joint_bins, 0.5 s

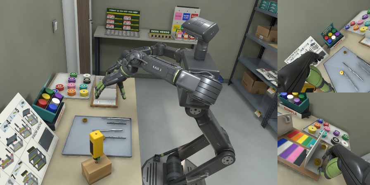R joints 70 60 -77 96 74 -48 34, 549 -247 891, -5 26 -96, 99 16 -1, 17, tips 15 25 124, 15 69 125, 6 43 74, -10 40 66, -21 39 60. L joints -12 117 30 114 98 -62 40, 448 329 1129, 1 0 -100, -100 -1 -1, 96, tips 15 12 123, 21 -106 124, 4 -106 125, -13 -107 122, -28 -104 102. Torso joints 394. Base. Camera 302 1178 1652, 2 -87 -50, -99 -8 9

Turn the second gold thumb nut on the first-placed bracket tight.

133 122 119 143 109 125 157 43 129 128 128 128 130 128 128 128 128 128 128 128 128 128 128 128 129 128 127 129 128 128 255 128 128 128 128 128 128 128 128 128 128 128 128 128 128 128 127 128 128 128
